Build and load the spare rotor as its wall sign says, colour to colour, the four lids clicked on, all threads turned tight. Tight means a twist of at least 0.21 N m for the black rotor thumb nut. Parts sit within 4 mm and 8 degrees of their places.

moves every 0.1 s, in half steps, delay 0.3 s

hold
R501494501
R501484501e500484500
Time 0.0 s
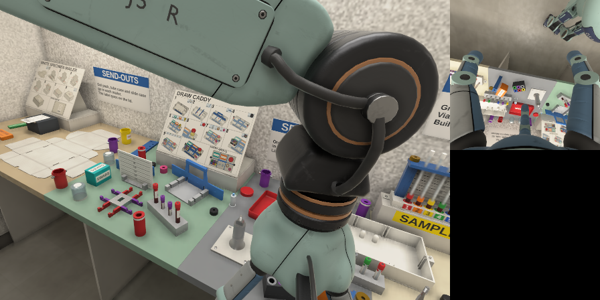C527 R521573294500600501429500570142t500418647i571541647m429541647e436494298

R501478501e500474497
R501486501e500476497
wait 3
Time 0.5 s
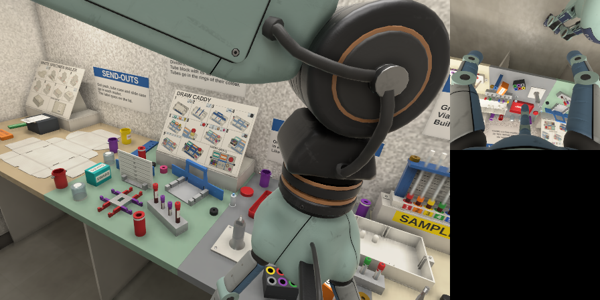C527 R521569294500600501429500570142t500418647i571541647m429541647e436491297

R499498499
hold
B503500502
B512502509
B525504518
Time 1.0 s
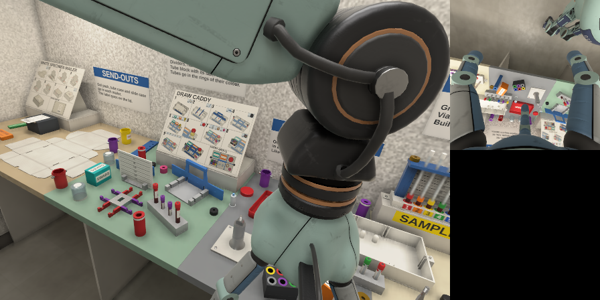C527 R521570294500600501429500570142t500418647i571541647m429541647e436490297

B538506527
B549508534
B557510539
B562512543
B561512544
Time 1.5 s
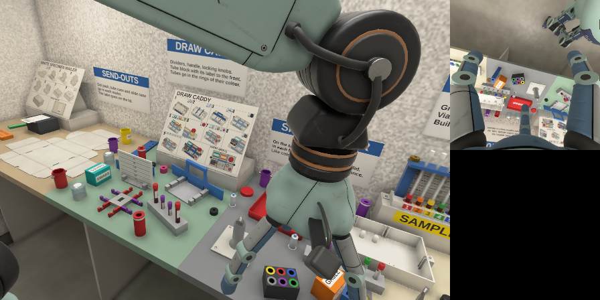C527 R528569310500600501424500566142t500418647i571541647m429541647e441490306

B560511543
B555510539
B547508533
B536506527
B524504518
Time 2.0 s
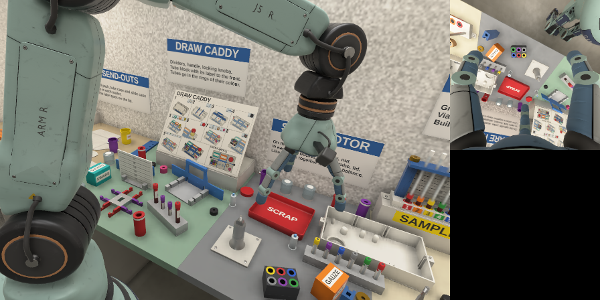C527 R541570357500600500415500553142t500418647i571541647m429541647e456490338

B511502508
hold
hold
hold
hold
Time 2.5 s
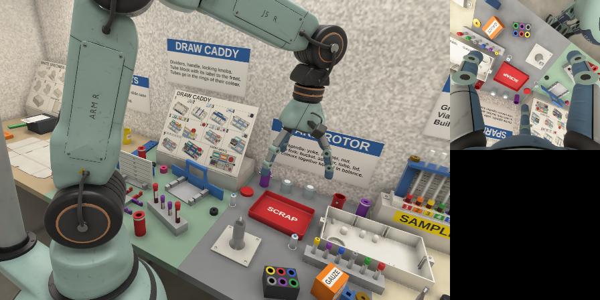C527 R544570378500600500411500546142t500418647i571541647m429541647e462490356

hold
R500500500
hold
hold
hold
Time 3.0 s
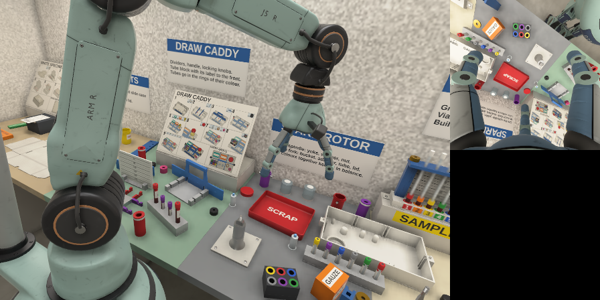C527 R544570377500600501412500547142t500418647i571541647m429541647e462490355

hold
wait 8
R491506515t500503500i497498500m503498500
R480512533t500512500i490494500m510494500
R465520558i490494500m510494500
R455526578t500510499i491495499m509495499
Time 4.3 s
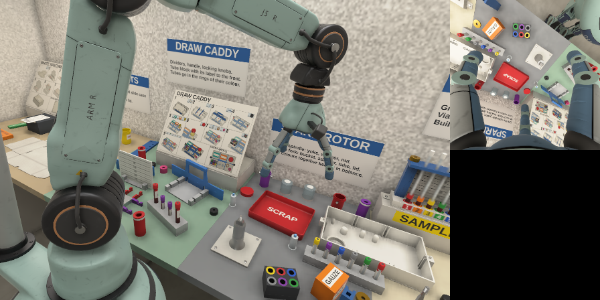C527 R544570377500600501412500547142t500418647i571541647m429541647e462490356

R446532589t500507499i491495499m509495499
R441534591t500505500i491495500m509495500
R437532588t500505500i495498500m505498500
R434532586t500506500i497498500m503498500
R432534582t500505501i488493500m512493500
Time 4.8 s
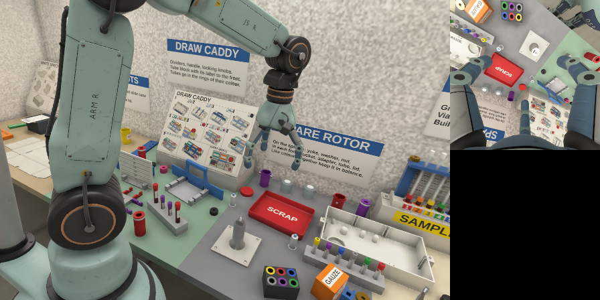C527 R533577396500600500412500547113t500434646i556532646m444532646e459490358

R427536580t500501500i499499500m501499500
R424534575t500502500i496498500m504498500
R418534571t500501500i505503500m495503500
R416532565t500501500
R411532561
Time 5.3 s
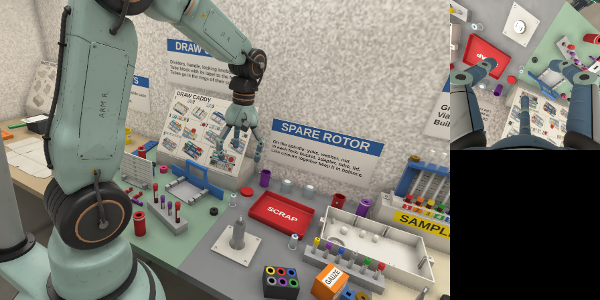C527 R517585416500600500412500547095t500440647i546527647m454527647e458490362

R408534553
R404534549
R401534543
R400532537503498501500
R396534532
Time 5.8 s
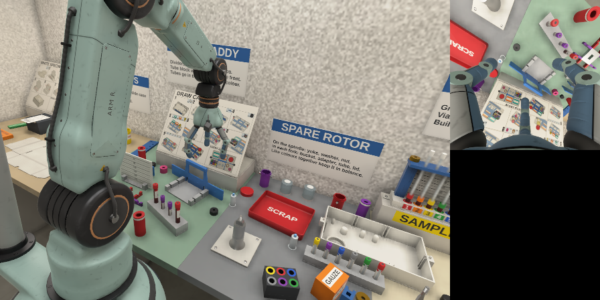C527 R493594434500600499412500547101t500441647i551529647m449529647e456491367

R395534526
R395534520
R394534514
R392534506
R393534501
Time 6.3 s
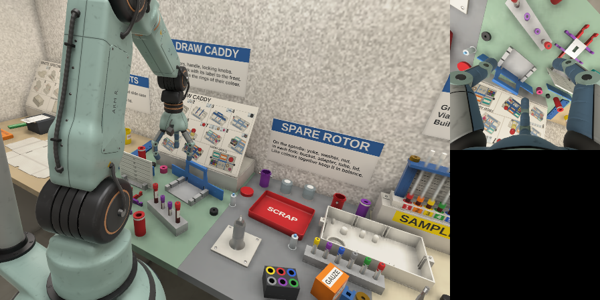C527 R463604444501600500411501546102t500441647i551529647m449529647e451492373

R395534496
R393536492
R398544490
R406556486
R424574489
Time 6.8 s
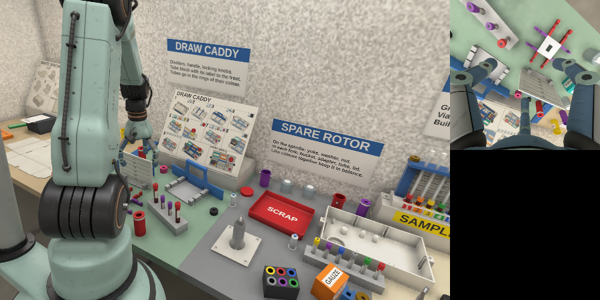C527 R434613445501600500411501546102t500441647i551529647m449529647e444494379

R446590492
R467602495
R483600497
R495578498
R499550498
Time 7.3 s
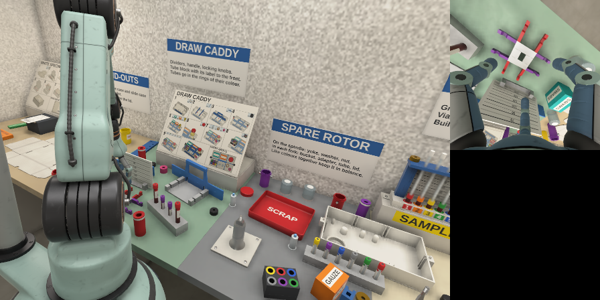C527 R413633442501600500411501546102t500441647i551529647m449529647e433501391

R502524499
hold
hold
R500500500
hold
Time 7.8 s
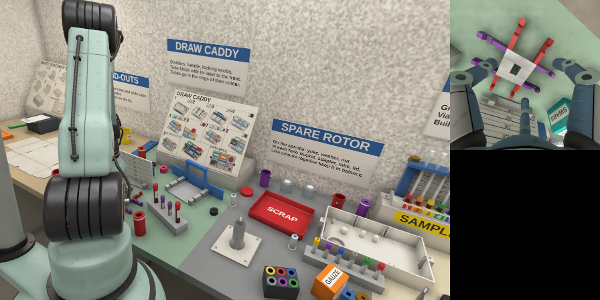C527 R412648442500600500411500546102t500441647i551529647m449529647e428510403

R505508502
R508516503498502501500
R508524503
R505528502
R502526499
R499518498
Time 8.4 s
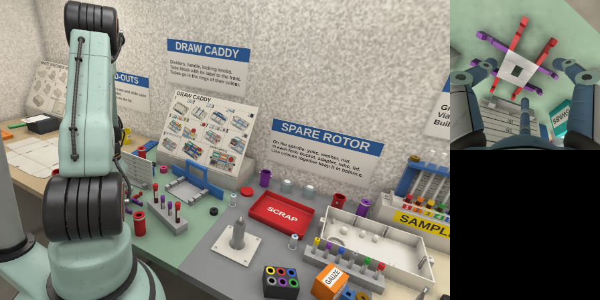C527 R413650443500600499412500547102t500441647i551529647m449529647e429511405

R500508500
R500504500
R500504500500500500500
Rt500507500i495497500m505497500
Rt500513500i489494500m510494500
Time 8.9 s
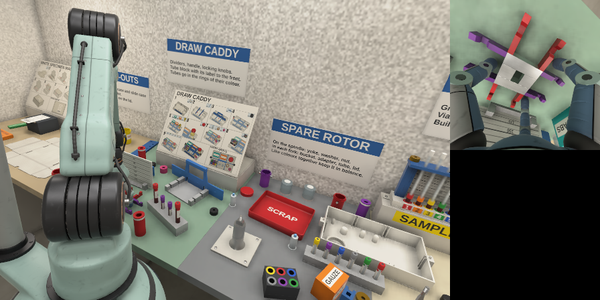C527 R414655443500600500412500547102t500441647i551530647m449529647e428514408

Rt500512500m511494500
Ri489494500m511494499
Rt500499500i495497500m505497500
Rt500510498i482490497m517490497
Rt500521495i470483491m527483492
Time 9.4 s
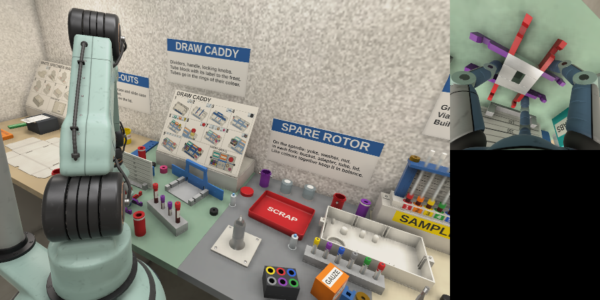C527 R414655443500600500412500547087t500449647i545526646m455526646e428514408

Rt500526494i470482490m528482490
Rt500533491i468479487m530480487
Ri470479488
Rt500530493i471479489m528480489
Rt500529493i472479489m527480489
hold
R500500500t500528494i473478490m526480490
R500484500i474478490m525480490
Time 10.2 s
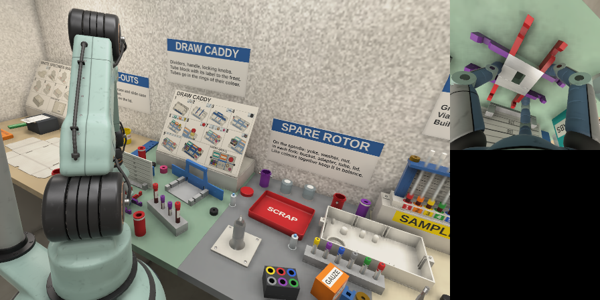C527 R414655443500600500412500547071t500452646i536522645m465521645e428514408

R502464499m525479490
R502430499t500529493i473478489m525479489
R500402500t500532492i472477488m527478488
R500390500i472476487
R504390500500502500500m527478487
R528398503500510500500
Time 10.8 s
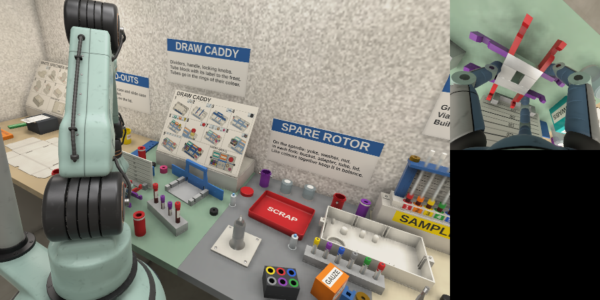C527 R414644443500600500412500547071t500451646i536521646m465520646e430509403

R554416504499518498500
R582446506499528498500
R600476507500536500500i473476487m526477488
R607494503500538500500
R608500501499538498500
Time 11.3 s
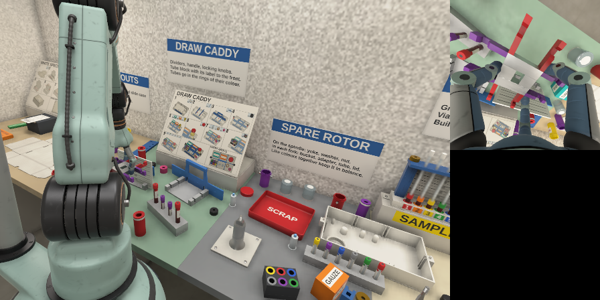C527 R422618443500600500417500555071t500451646i536521646m465520645e438496384

R607500497499538498500
R607500493499538498500
R607500488499538498500i474475488m525477489
R606500482499538498500
R605500476501538497500
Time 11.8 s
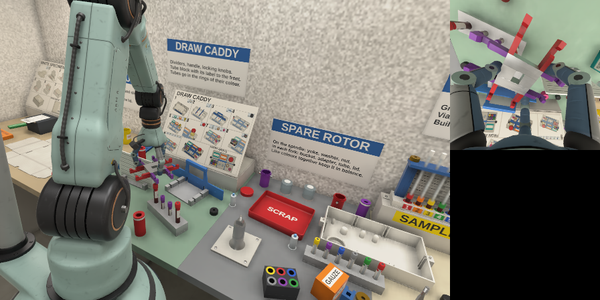C527 R447617443499600500438499579071t500451646i536521646m465520646e448495380

R600500469501538497500m524477489
R599498461499538498500
R596498456499538498500
R594500450499538498500i475475488m523476489
R589500444499538498500
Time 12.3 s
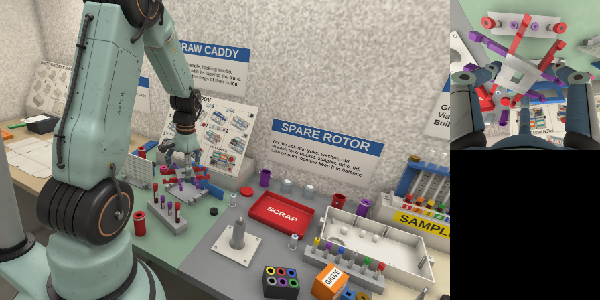C527 R476617437499600501470499595071t500450646i536520646m466520646e456494378

R584500439499538498500
R583500436499538498500
R582500434499538498500i476475488m522477489
R580500430497538499500
R576502430497536499500
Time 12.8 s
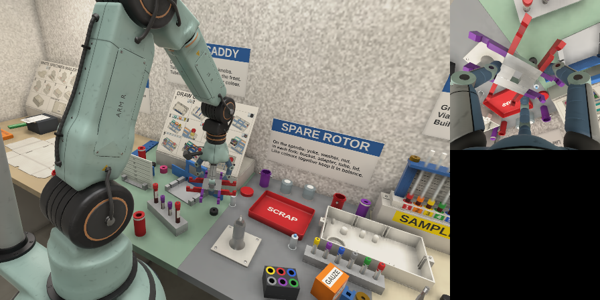C527 R502617421499600501508499600071t500450646i536520646m465519646e463494373

R568506433499534498500
R549512449499526498500i478475488m521476489
R530516469497516499500
R514510487
R505504496499502498500
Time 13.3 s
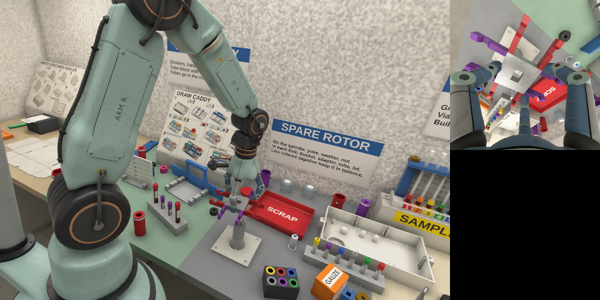C527 R522618403500600501541499591071t500450646i536519646m465519646e470494369

Ri479475489m520476489
hold
hold
R499502503498500501500m519476490
R499504503496502502500
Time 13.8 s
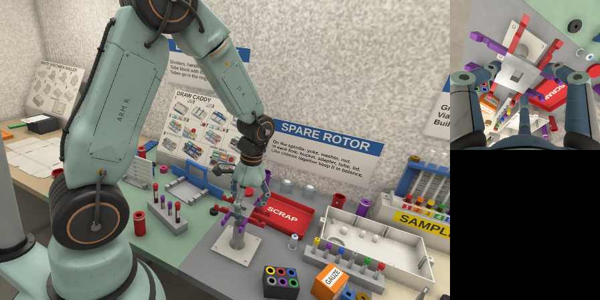C527 R525620400501600501545499589071t500449647i536519646m465518646e473495369

R500508500
R500508500498502501500
R498510501498502501500
R498510501
R500510500
R500508500
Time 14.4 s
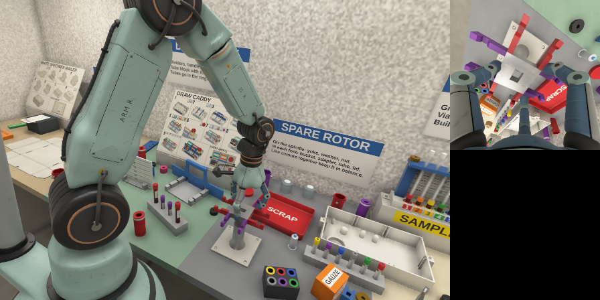C527 R525622400500600499546501589071t500449647i535518646m465518646e474496370

R500508500
R500508500
R499510498
R499510498
R500510500
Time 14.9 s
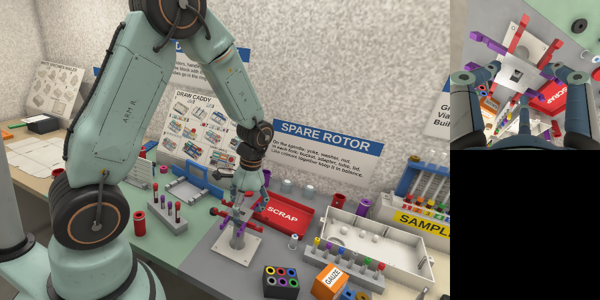C527 R525625400499600498547502588071t500449647i535518646m465518646e476497371

R500510500
R500508500
R500508500
R500510500
R500510500
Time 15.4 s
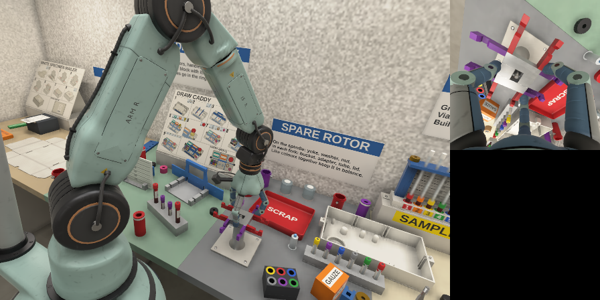C527 R525628400499600498547502588071t500449647i535518646m465518646e478498373

R500508500
R498506501
hold
Ri480476490m519476490
R500502500
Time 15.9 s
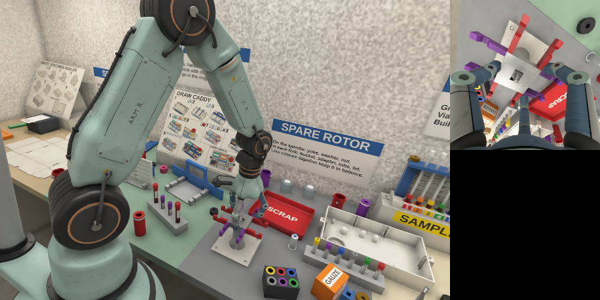C527 R525631400499600498547502588071t500449647i535518646m465518646e479500374

hold
R500498500
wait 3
R500500500t500530494i482479492m518480492
Rt500513499i492492498m508492498
Rt500499500i500500501m500500501
Rt500497500i502501501m498501501
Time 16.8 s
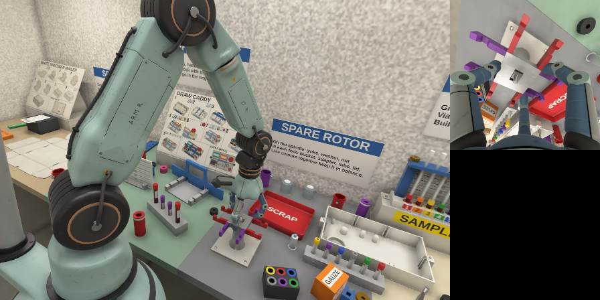C527 R525631400499600498547502588071t500449647i535518646m465518646e480500374

Rt500496500i504502501m496502501
Rt500491500i513508500m487508500
Ri515510500m485510500
Rt500498500i511508499m489508499
Rt500503500i504503500m496503500
Rt500504500m500501500
Ri499500500m501500500
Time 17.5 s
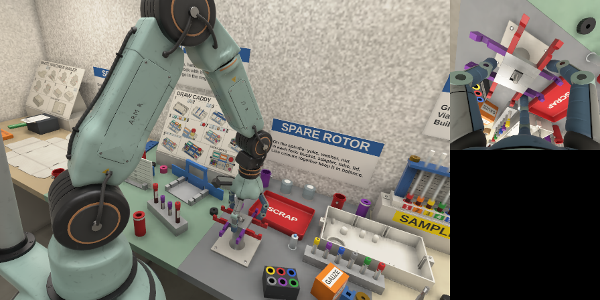C527 R525631400499600498547502588090t500441647i544524647m456523647e480500374

hold
hold
R502486499
R508470494
R531456481
R556448470t500505500i495497500m505497500
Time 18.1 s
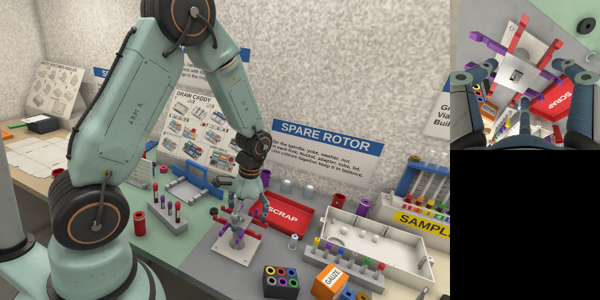C527 R525631400499600498547502588099t500442647i550529647m450529647e480500374

R576460460t500511500i490494500m510494500
R588478453500502500500i490494500m510494500
R594492450t500508500i490494496m510494496
R594498450t500509495i490494491m510494491
R594500450t500511491i488493487m512493487
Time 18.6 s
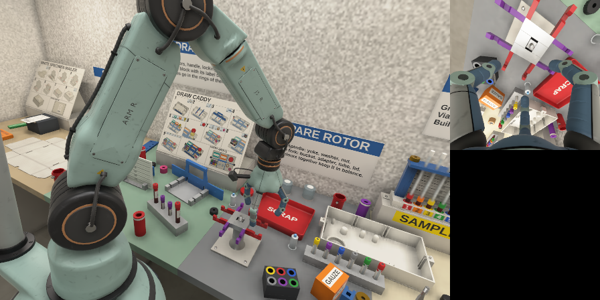C527 R538620393499600499547502588085t500450647i544525647m456525647e479498369

R594500450t500511489i490494490m511494490
R595502448501502497500t500511490i496498494m504498494
R595502448i497498498m503499498
R592502451t500503500i497499498m502499498
R594502450t500502502i490494495m510494495
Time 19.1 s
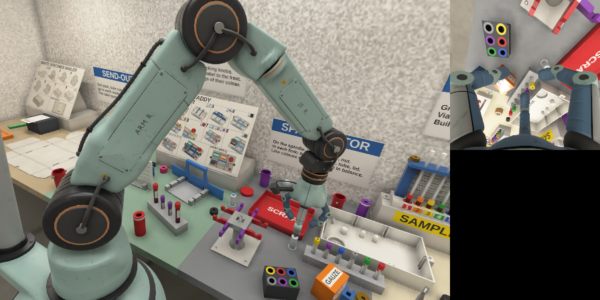C527 R563619379499600499547501588048t500466637i527516634m473515634e494505365

R594504450t500498501i499500500m501499500
R594510450t500501498i496497499m504498499
R587528454i504502503m496502503
R577550458
R558572469
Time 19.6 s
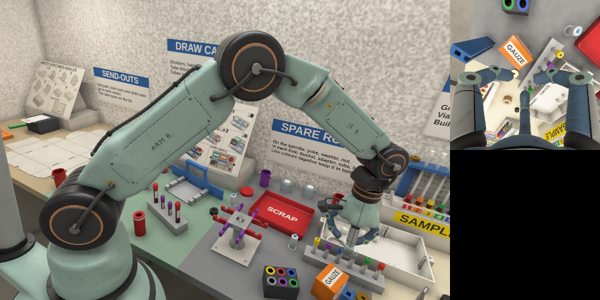C527 R586619366499600500548501588035t500471635i521512630m479512630e510517359

R537582481501502497500
R518568492m499501500
R505546497
R500522500
R498508501500500500500
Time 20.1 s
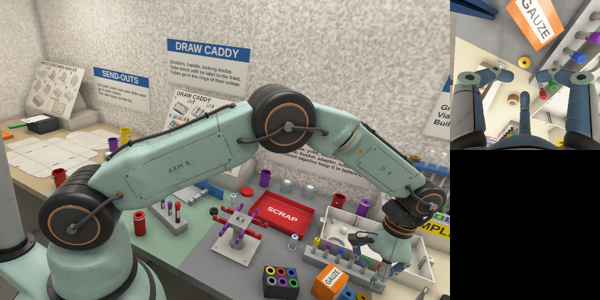C527 R605636356499600500549500587040t500472633i524514633m476514633e525536354

hold
hold
R501510502
R503526501
R503544501500498500500
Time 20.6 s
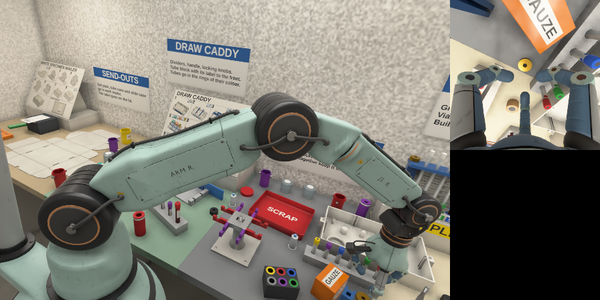C527 R605640356500600500549500587041t500472633i524514633m475514633e527539354

R503554501
R501552502
R501540502
R500532500
R500526500
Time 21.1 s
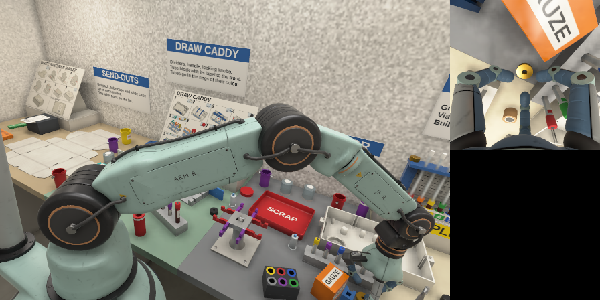C527 R605650356499600500548500588041t500472633i524514633m475514633e530544355

R500524500
R500520500
hold
Ri500501500
Rt500512500i490495500m510494500
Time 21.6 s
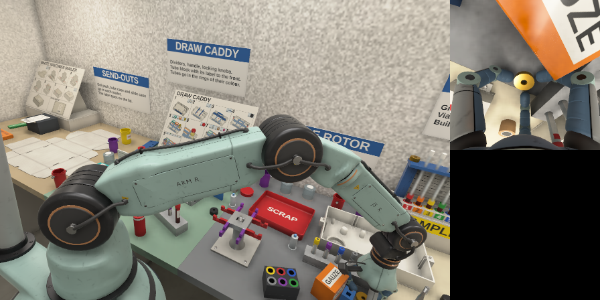C527 R605658356500600500548500588041t500472633i524514633m475514633e532550355

hold
Rt500508500i490494500m510494500
Rt500497498i499499498m501500498
Rt500500496i495497495m505497495
Rt500505495i491495493m509496493
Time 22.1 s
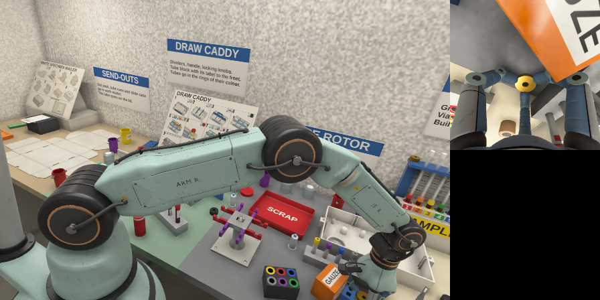C527 R606658356500600500548500588029t500479633i520512633m480511633e532550355

hold
hold
R500488500m508496496
R500468500i492495496
R500436500
R498410501
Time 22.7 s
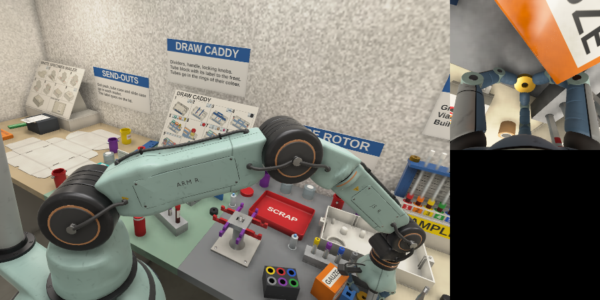C527 R605659356500600500548500588028t500478631i519511631m481511631e532550355

R493398503
R485396507
R467406515
R446420525
R426442536
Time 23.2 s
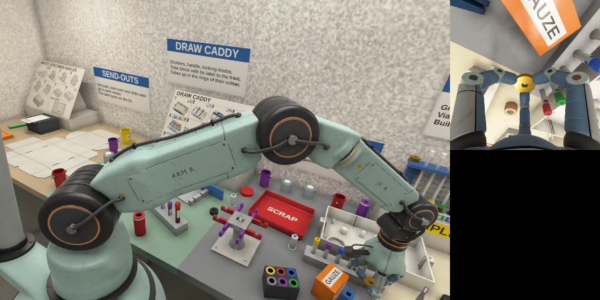C527 R605641357500600500548500588028t500478631i519511631m481510631e527539355

R414468542
R405484546
R404494544
R404500544
R403500547500500500500
